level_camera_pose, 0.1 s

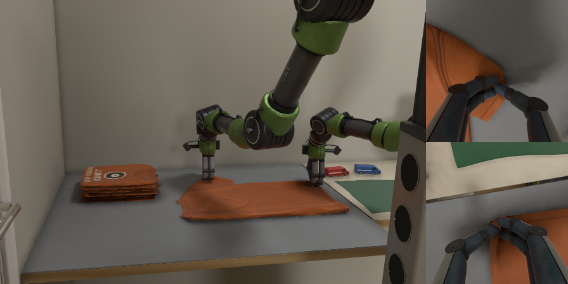R 353 492 1421, 0 100 -3, 12 -3 -99, 0, tips 0 -7 141, 12 9 143, -12 9 143. L -11 492 1457, 1 100 -2, -12 2 99, 0, tips 0 5 140, 12 -7 143, -12 -7 143. Base. Camera 1307, 0 24 97, 100 -2 0
R588623605500600497512497401000t500500500i500500500m500500500 L497623614501600498488502599000t500500500i500500500m500500500 B500500500

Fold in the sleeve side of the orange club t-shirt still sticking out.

Rt500507498i500494498m500493498 Lt500498501i500504499m500504499
